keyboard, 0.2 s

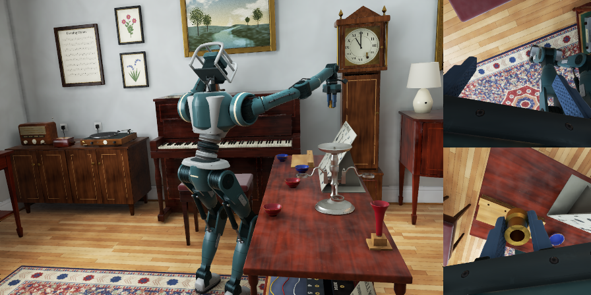R 634 258 2214, 0 100 1, 41 1 -91, 31. L -156 348 2598, 0 100 -1, 70 -1 -72, 110. Base. Camera 592, -1 21 98, 100 6 0

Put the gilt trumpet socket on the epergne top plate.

R> r15 s1 q5 x29
